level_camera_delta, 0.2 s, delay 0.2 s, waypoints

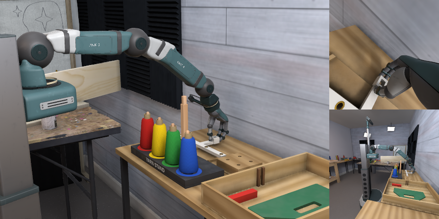R 194 576 1666, -19 98 -9, 84 21 50, 26, tips 15 24 125, 24 64 126, 6 65 126. Base. Camera 612, -1 26 97, 100 3 0

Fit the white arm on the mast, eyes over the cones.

R499467498501500500485t501512497i499493498m500494498 B500500500
